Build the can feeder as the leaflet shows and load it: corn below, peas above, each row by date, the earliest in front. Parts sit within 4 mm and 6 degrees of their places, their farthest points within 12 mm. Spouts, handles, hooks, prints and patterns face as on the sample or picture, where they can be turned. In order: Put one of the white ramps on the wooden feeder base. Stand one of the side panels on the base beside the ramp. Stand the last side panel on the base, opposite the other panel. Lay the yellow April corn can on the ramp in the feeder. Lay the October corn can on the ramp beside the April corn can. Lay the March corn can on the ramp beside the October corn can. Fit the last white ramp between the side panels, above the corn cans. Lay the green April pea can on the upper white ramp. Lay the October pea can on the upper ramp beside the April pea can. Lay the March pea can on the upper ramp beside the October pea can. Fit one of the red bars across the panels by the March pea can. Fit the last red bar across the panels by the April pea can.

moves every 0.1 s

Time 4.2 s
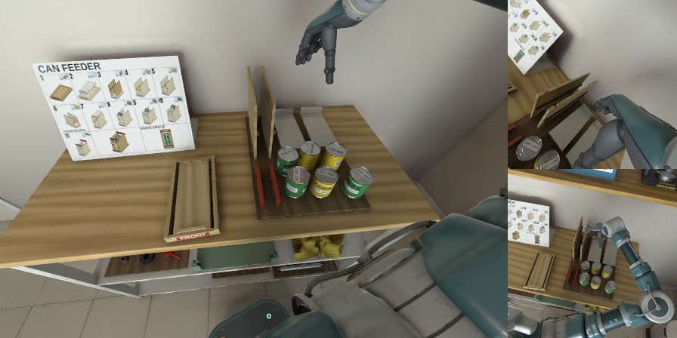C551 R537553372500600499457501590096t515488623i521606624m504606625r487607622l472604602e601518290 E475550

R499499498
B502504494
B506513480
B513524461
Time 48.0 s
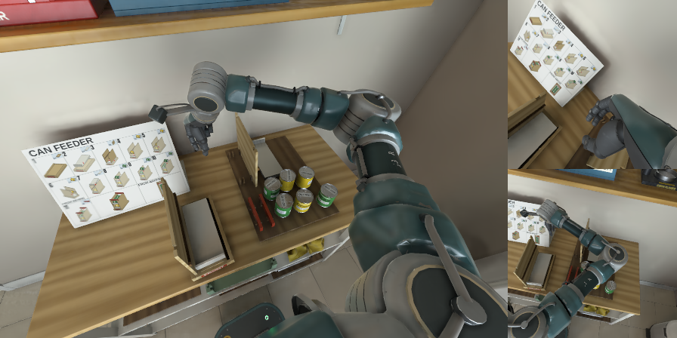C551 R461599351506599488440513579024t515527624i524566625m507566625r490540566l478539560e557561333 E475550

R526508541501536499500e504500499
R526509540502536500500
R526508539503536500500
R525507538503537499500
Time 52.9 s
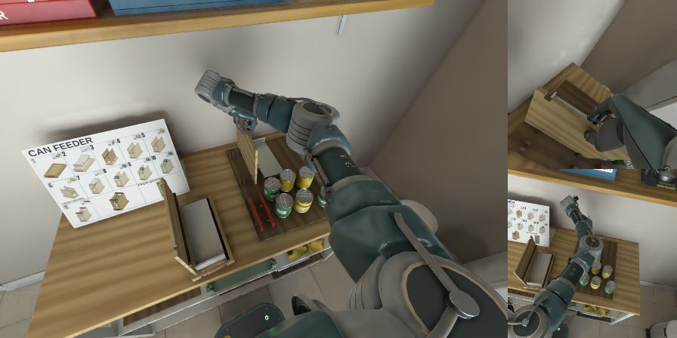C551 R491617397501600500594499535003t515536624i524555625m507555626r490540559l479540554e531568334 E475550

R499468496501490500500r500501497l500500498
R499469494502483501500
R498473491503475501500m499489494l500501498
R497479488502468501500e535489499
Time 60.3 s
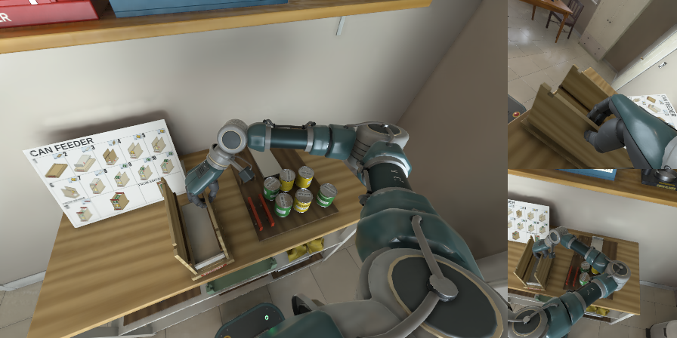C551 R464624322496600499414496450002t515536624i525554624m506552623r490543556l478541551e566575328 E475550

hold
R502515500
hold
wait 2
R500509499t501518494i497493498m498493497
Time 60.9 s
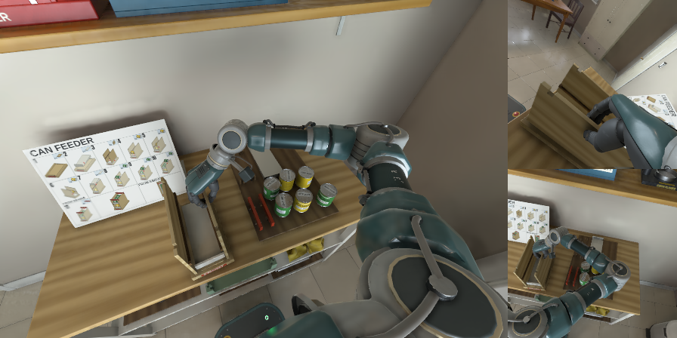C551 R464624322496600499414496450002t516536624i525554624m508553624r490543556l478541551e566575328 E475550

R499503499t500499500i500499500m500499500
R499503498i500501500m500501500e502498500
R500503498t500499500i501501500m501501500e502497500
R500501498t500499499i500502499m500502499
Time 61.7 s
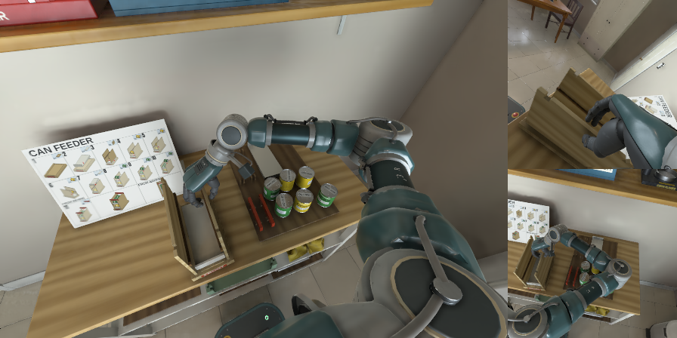C551 R464620321495600499414496450021t516528624i526564625m508564624r490542558l478540553e567573327 E475550

R503473503501503501500i498502501r500499504l500499502
R504477506502505500500m499500500r500500503l500500502
R505483508502506501500i499500500r500500502
R505491509502506501500r500500502
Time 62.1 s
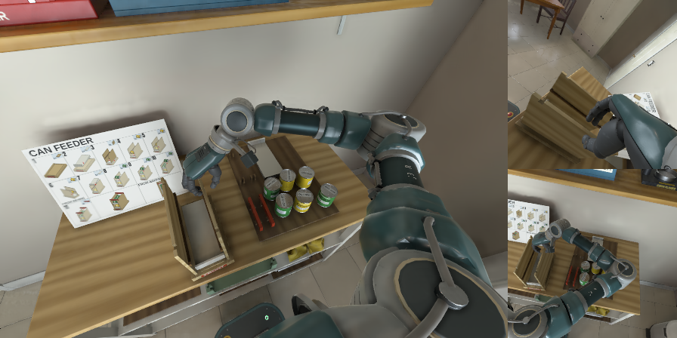C551 R467610325494600502410495457024t515527624i524566625m507566625r490541563l478539557e570569327 E475550

R504498508502505501500r500500502l500500502
R502501504501503500500r500500502
hold
Rr500499501l501500501
hold
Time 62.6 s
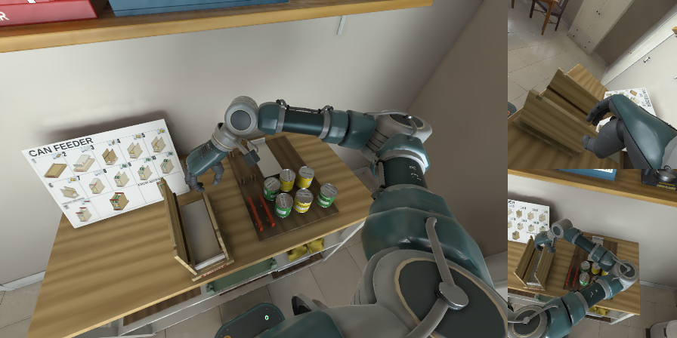C551 R467610327494600503408496460024t515527624i523566625m506566625r490541566l479539559e572568326 E475550

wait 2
Rt500498501i500504501m500501501
Rt499484502i501521500m500512501r500499505l500500502
Rt499462498i500542494m500531499r498509529l500500517
Rt500448487i498548487m498546492r496544547l497519540
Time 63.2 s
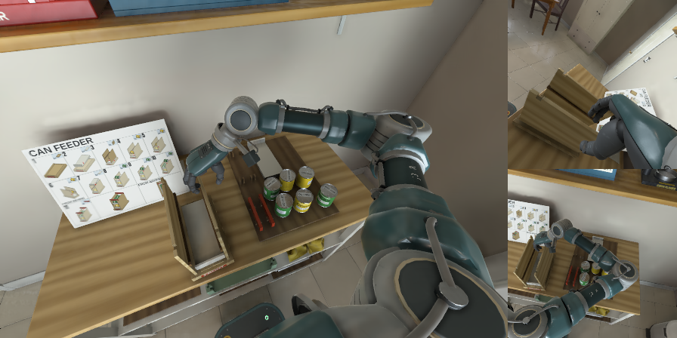C551 R467610327494600504408496460044t515517626i524579626m507574626r490539570l479539561e572568326 E475550

Rt500455482i497538485m498548485r496580534l492561538
Rt499474485i497522488r498577508l490580508
Rt500490492i499512492m499514492r502547491l492563484
Rt501496496m499507495r502519491l498530480
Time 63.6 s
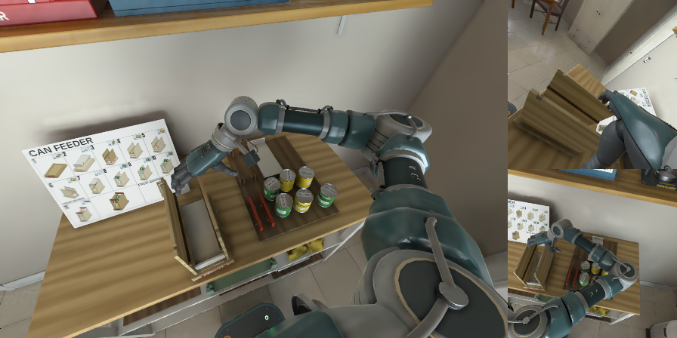C551 R467610327494600503408496460096t514465609i521627609m505627612r486624608l469616593e572568326 E475550

hold
Rl501503496 B499497500
B496491500
B492482500
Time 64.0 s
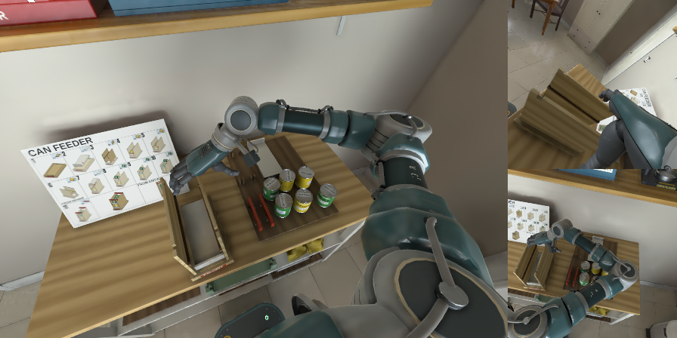C551 R468610327494600504408496460096t515464607i521630607m504631609r488631604l469624584e574568326 E475550

B488473500
B484465500
B481459500
B480455500
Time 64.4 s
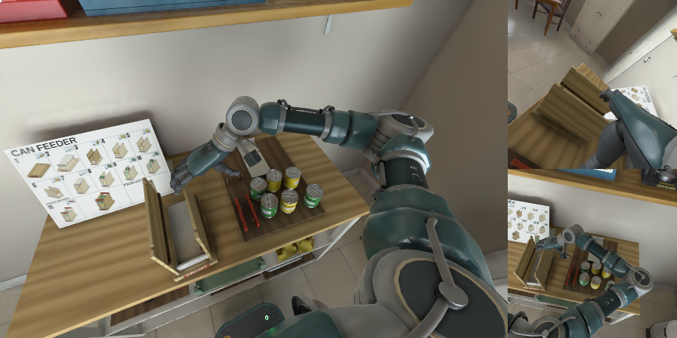C551 R468610327494600504408496460096t515464607i521630607m504631609r488631604l470624585e573568326 E475550

B479453500
B479454500
B480456500
B482459499
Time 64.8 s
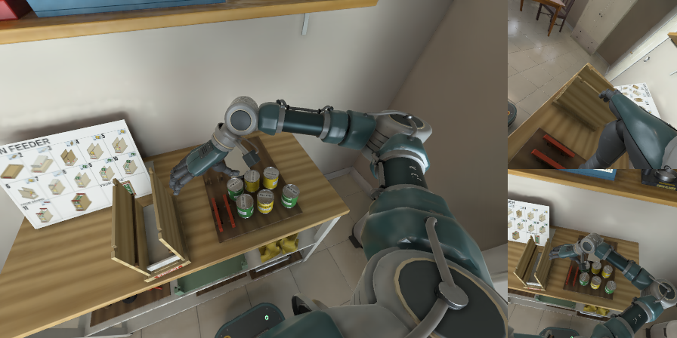C551 R467610327494600503409495460096t515464607i521630607m504631609r488631604l470624585e572568326 E475550

B484464500
B487471500
B491480500
B495489500
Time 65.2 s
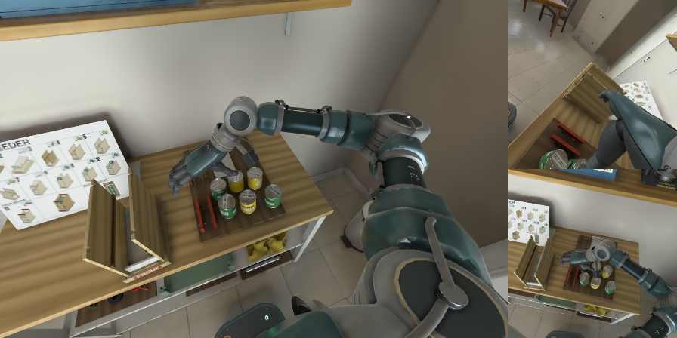C551 R466610327493600503409495460096t515464607i521630607m504631609r488631604l470624585e570568326 E475550

hold
hold
hold
hold
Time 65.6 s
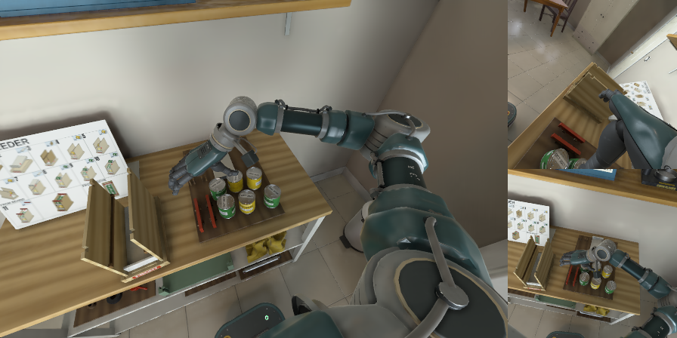C551 R467610327494600504409496460096t515464607i521630607m504631609r488631604l470624585e572568326 E475550

hold
hold
hold
hold
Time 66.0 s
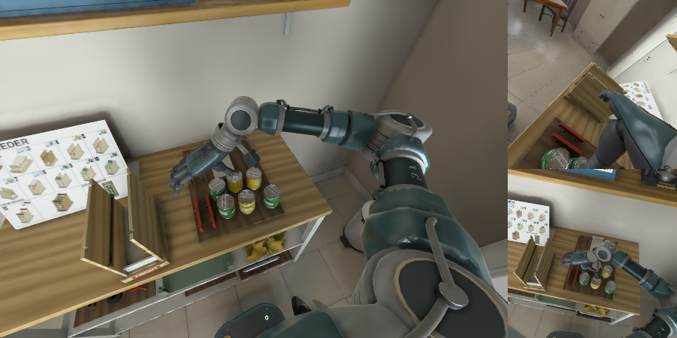C551 R467610327494600504408496460096t515464607i521630607m504631609r488631604l470624585e572568326 E475550

hold
R500504499e501505499
R500511498e501512499
R500520498e501518499
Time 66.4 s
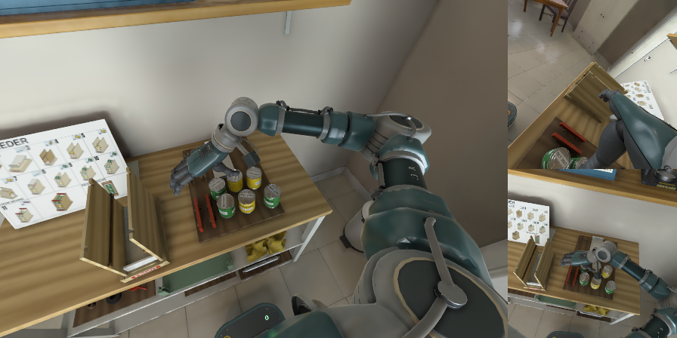C551 R467611327494600504408496460096t515464607i521630607m504631609r488631604l470624585e572570326 E475550

R499523499e501519500
R499522499e501521500
R499521498e502524499
R500520498e501522499
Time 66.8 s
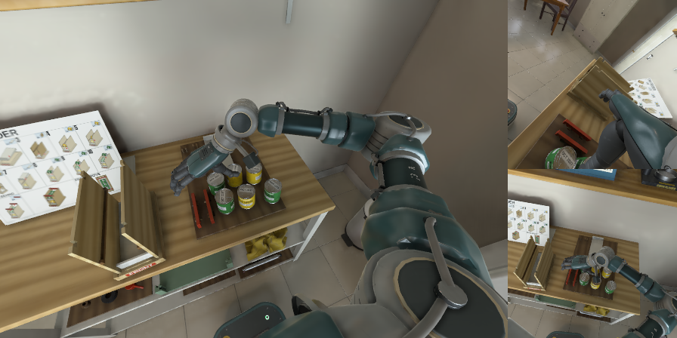C551 R467612327494600504408496460096t515464607i521630607m504631609r488631604l470624585e572569326 E475550

R500517498e501519500
R499511499e501515500
hold
hold
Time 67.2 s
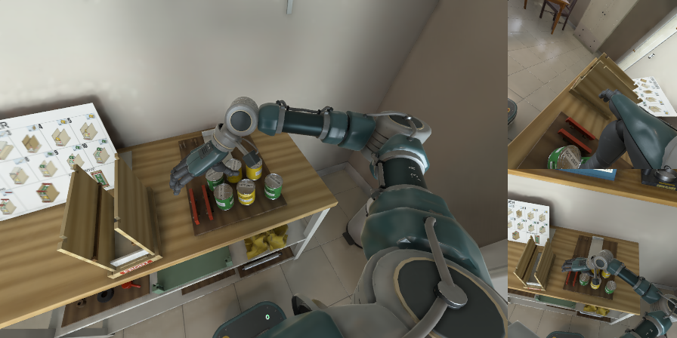C551 R467610327494600503408496460096t515464607i521630607m504631609r488631604l470624585e572569326 E475550

hold
R500500498
hold
R501500501501499500500t500505505i500494505m500494505r500495505l502495506
R505501505502497501500t500511509i500489509m500488509r500489509l502490510
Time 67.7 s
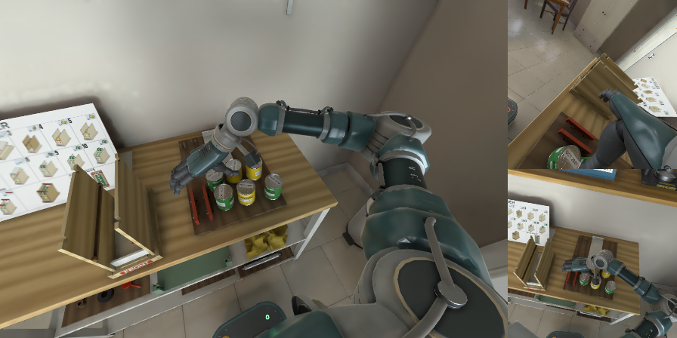C551 R468611327494600504409496460096t515464607i521630607m504631609r488631605l470624585e572569326 E475550

R511503513504494502500t500512509i500487510m500487510r500487510l502489511
R518505522507490504500t500510506i500487509m500487509r500487509l501489509
R525506531510487505500t500506504i500488508m500487508r500488508l500489508
R531508538512484506500t500504502i500488507m500487506r500488506l500490507
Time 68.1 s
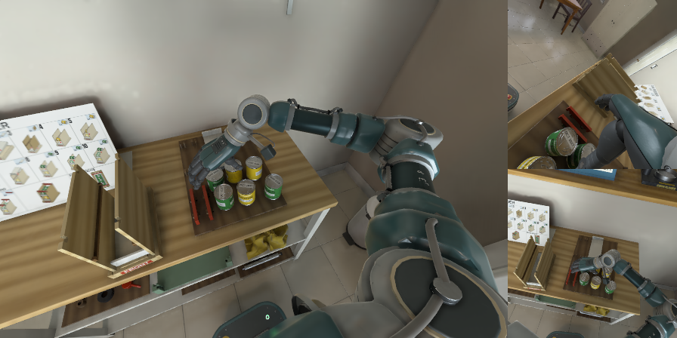C551 R475613337487598512415495447096t515478617i521613621m504612622r488614618l472608600e578570323 E475550

R534510542514482508500t500503502i500487505m500487503r500488504l500491506
R535512542514482510500t500505503i500486503m500488501r500488501l501493504
R535514541514482511500t500508504i500491501m500495500r500494500l501494503
R534517540514481512500t500509504m500495500r500495500
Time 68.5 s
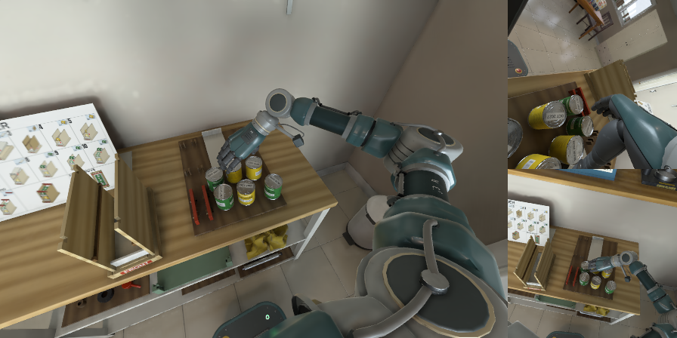C551 R489617355468592525433496426096t515484621i521596626m504598625r488599621l472598606e585573317 E475550

R531521536513481512500t500512503i500499500r500496500l500498501e503509496
R525523529511483512500t500511502i500499500e498511499
R517520520509487510500e496511500
R510515510507491507500t500502501m500499500
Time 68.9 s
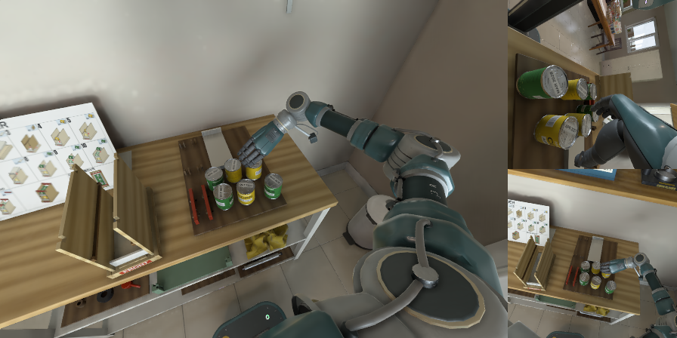C551 R499625369446580527453498412083t515497625i521594626m504595625r488595621l472596607e584576316 E475550

R505509504504495504500t500508501i500496500m500497500
Rt500501500i500501500m500499500
Rt500508500i500497500m500498500
Rt500498499i500502500m500501500
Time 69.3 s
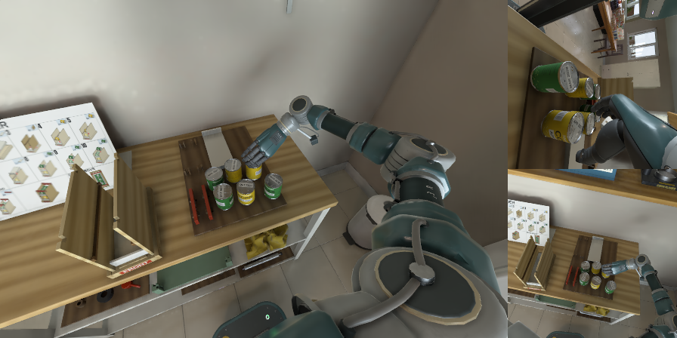C551 R500628370442577527457500410075t515503625i521592626m504593625r488595621l472596607e584578316 E475550

hold
Rt500496499
R499500499m500501500
R499500500
hold
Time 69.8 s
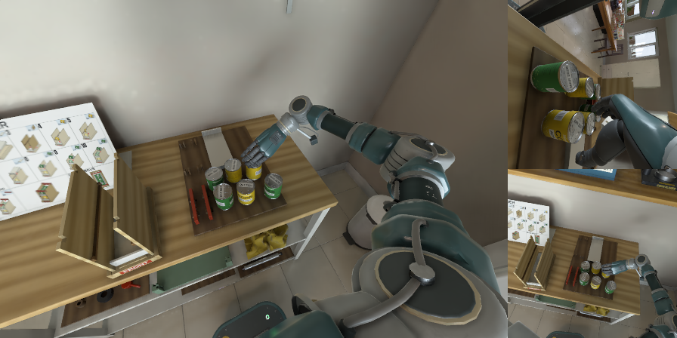C551 R500628370442577527457500410080t515499624i521594626m504594625r488595621l472596607e584578316 E475550

R499499499
hold
hold
R499503498501499500500
R499509498
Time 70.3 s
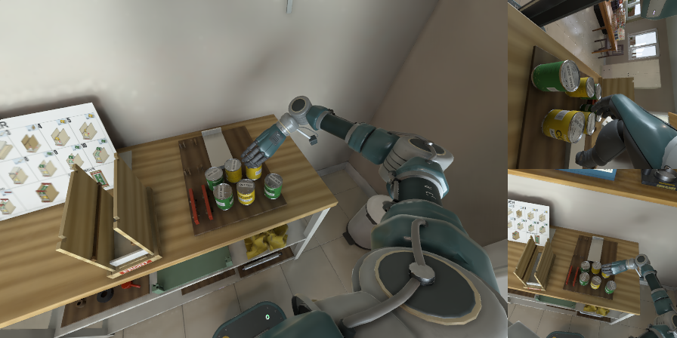C551 R500629370442577527458500409080t515499624i521594626m504594625r488595621l472596607e583578316 E475550

R499517498
R499523498501499500500
R500525498
R500523498
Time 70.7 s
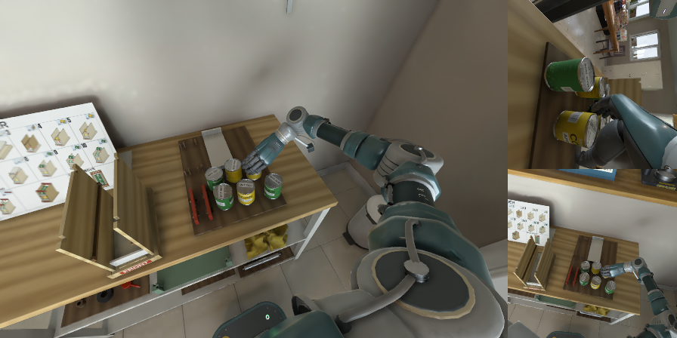C551 R500637370442576527459501409080t515499624i521594626m504594625r488595621l472596607e582582316 E475550

R500516498
R499509498
R499503499
hold
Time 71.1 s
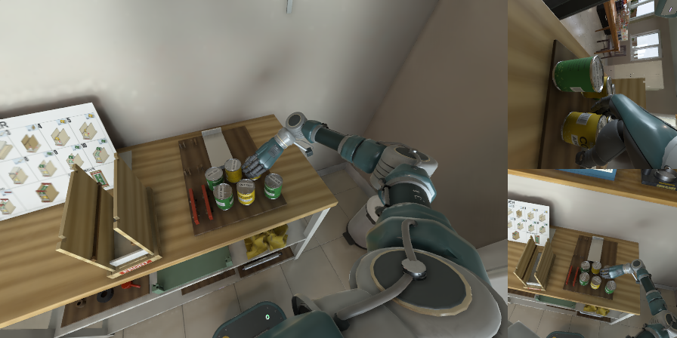C551 R500643370442576527459501409080t515499624i521594626m504594625r488595621l472596607e581584316 E475550

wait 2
Rt500506500i500497500m500495500r500494500l500496502
hold
Rt500506500i500497500m500495500r500494500l500496502
Rt500506500i500497500m500495500r499495500l500497501
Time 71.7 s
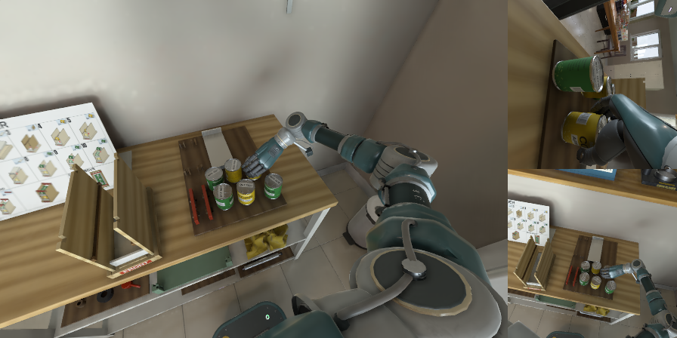C551 R500642370442576527459501409071t515505624i521592626m504590625r488589621l472592608e581584316 E475550

Rt500505500i500497500m500495500r499495500l500496501
Rt500505500i500497500m500495500r500495500l500496500
Rt500505500i500497500m500495500r500495500l500498500
Rt500500501i500496500m500499500r500495500l499501499
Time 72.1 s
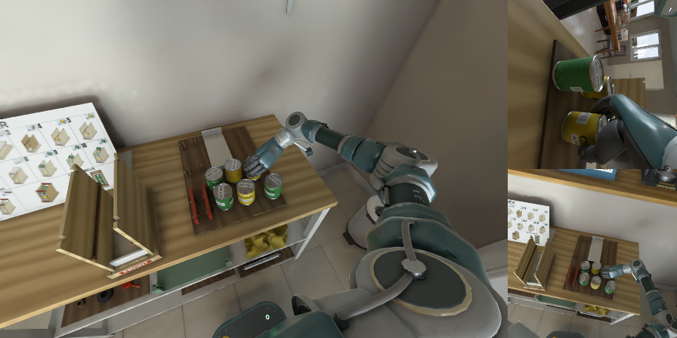C551 R500642370442576527458501409063t515509624i521588626m504585625r487584621l473584611e581584316 E475550

Rt500499500r500495500
Ri500496500r500495500l499503498
Rt500499500i500496500r500501500l499503498
Ri500496500l499508498
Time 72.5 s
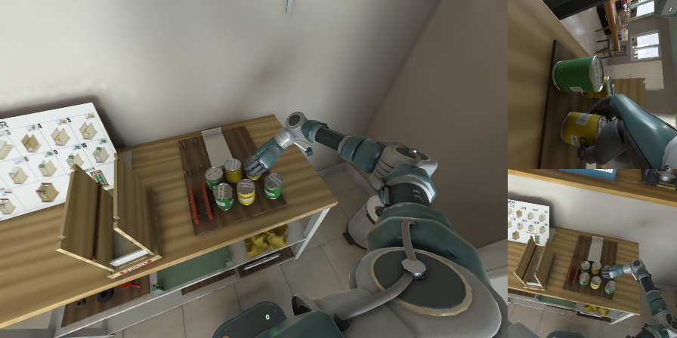C551 R500642370442576527459501409062t515507624i521583626m504584625r487580621l473583611e581584316 E475550

Rt500502500i500501500r501500500
Rt501518499i500494500m500496500r500498500
Rt502532495i500486498m500492498r500496500l500501500
Rt503540491i500479497m500489498r500495499
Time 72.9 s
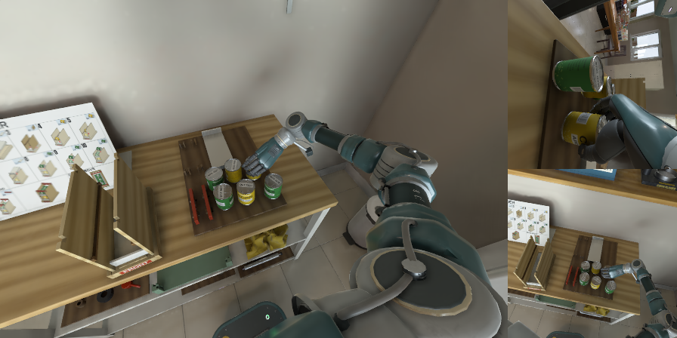C551 R500642370442576527458501409058t515511624i521583626m504584625r487580622l472590609e581584316 E475550

R499498498r500494499
R499496498t502539490i499477496m500486498l500499500
R500489499e501494502
R500481499501499500500r501494500l500499500e503490502
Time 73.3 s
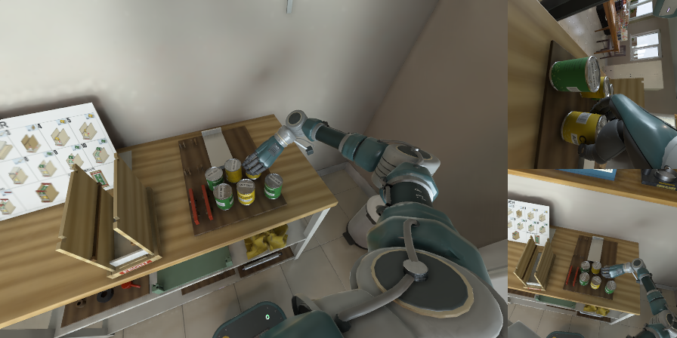C551 R500640370442576527459501409057t516511625i521583625m503583625r487579621l472588609e581583316 E475550

R500473499501500500500l500498500
R499467498500501499500
R500464499497504497500
R501466500495509494500r501494499l500499500
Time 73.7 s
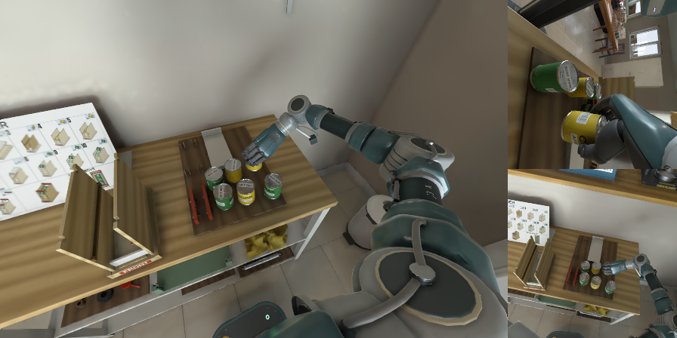C551 R500626370446579528455501411057t516511625i521583625m503583626r487579622l472586609e584578316 E475550

R503472501492516490500
R506479503488521486500
R509486505485525485500e499485505
R511492508483527485500t500539489l500499500
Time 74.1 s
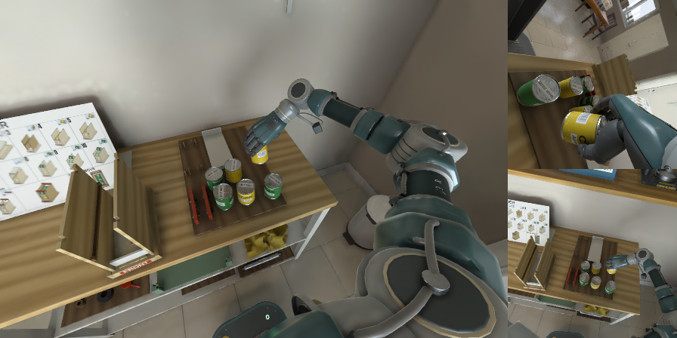C551 R504619373472593526429498430057t517511625i521583625m503583626r488579622l472585609e585571317 E475550

R515496509482528486500
R517500510481529488500
R519504510480529491500
R520507511480529493500
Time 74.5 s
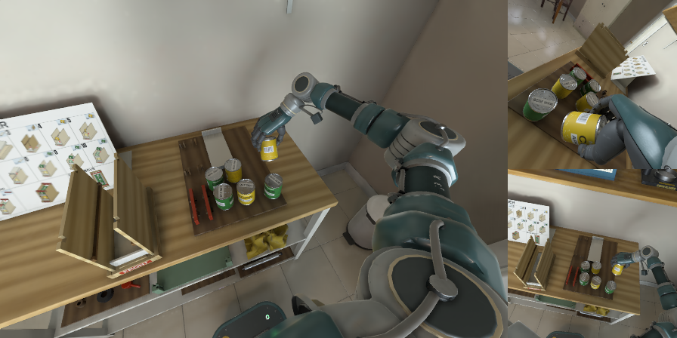C551 R512620376493600507408497462057t516511624i521583625m503583626r488579622l472584609e583569319 E475550

R521510511479530495500t499539490m501488497l500499500
R521512511479530497500
R522514511479529499500e496503502
R522515510479529501500
